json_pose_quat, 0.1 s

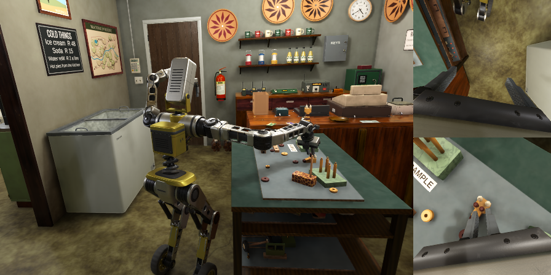R 363 -684 78, 49 -11 -87, -21 -98 0, 17. L 448 191 368, 0 0 -100, 0 100 0, 110. Base. Camera -1117 -907 635, 81 50 -30, 52 -86 -5
{"right": {"position": [0.363, -0.684, 0.078], "rotation": [0.028, 0.961, -0.100, 0.257], "gripper": 0.017}, "left": {"position": [0.448, 0.191, 0.368], "rotation": [0.000, 0.000, 1.000, 0.000], "gripper": 0.110}, "base": [0.000, 0.000, 0.000]}

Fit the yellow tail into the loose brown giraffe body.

{"right": {"position": [0.361, -0.668, 0.092], "rotation": [0.024, 0.962, -0.084, 0.257]}}
